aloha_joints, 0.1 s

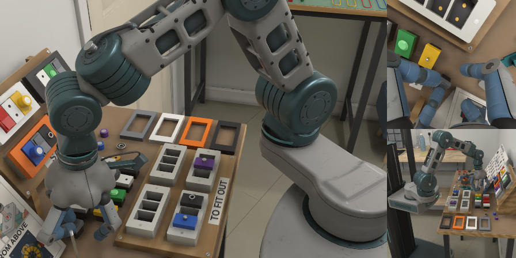R joints 27 -85 24 102 9 50 -41, 454 255 892, 12 1 -99, -4 100 0, 48, tips 0 -33 129, 33 0 158, 0 34 127, -32 0 158. Torso joints 554. Base. Camera 37 584 1453, 41 -70 -58, -86 -51 0
[0.467, -1.484, 0.423, 1.773, 0.151, 0.874, -0.715, 0.30, 0.000, -0.033, 0.129, 0.033, 0.000, 0.158, 0.000, 0.034, 0.127, -0.032, 0.000, 0.158, 0.554, 0.000, 0.000, 0.000]

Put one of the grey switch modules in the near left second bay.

[0.468, -1.420, 0.427, 1.738, 0.010, 0.975, -0.669, 0.30, 0.000, -0.033, 0.129, 0.033, 0.000, 0.158, 0.000, 0.033, 0.128, -0.027, 0.000, 0.157, 0.553, 0.000, 0.000, 0.000]
